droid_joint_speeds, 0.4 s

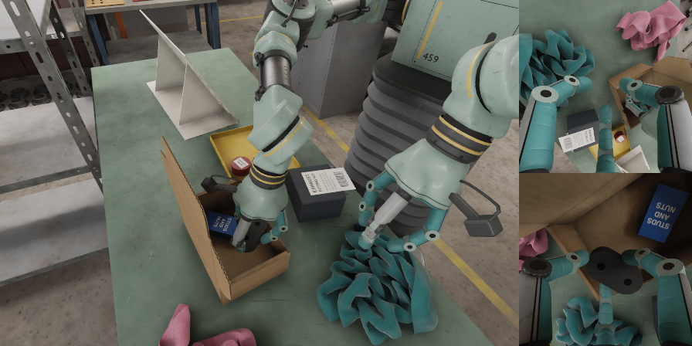R joints 93 7 -109 57 -113 83 11, 663 -66 966, 20 -5 -98, -94 -28 -18, 45, tips 0 -31 146, 26 16 146, -25 15 146. L joints 102 32 -95 99 -123 91 37, 585 119 1101, 34 -10 -93, 93 -6 35, 40, tips 0 28 147, 24 -14 147, -24 -14 147. Torso joints 430. Base. Camera 882 171 1460, -50 -50 -71, -72 69 3

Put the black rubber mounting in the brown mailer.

[-0.25, -0.11, 0.00, -0.33, -0.01, -0.19, -0.09, 0.79, 0.000, 0.000, 0.000, 0.000, 0.000, 0.000, 0.000, 0.000, 0.000, 0.00, 0.00, 0.00, 0.01, 0.00, 0.00, 0.01, 0.72, 0.000, 0.000, 0.000, 0.000, 0.000, 0.000, 0.000, 0.000, 0.000, 0.000, 0.000, 0.000, 0.000]
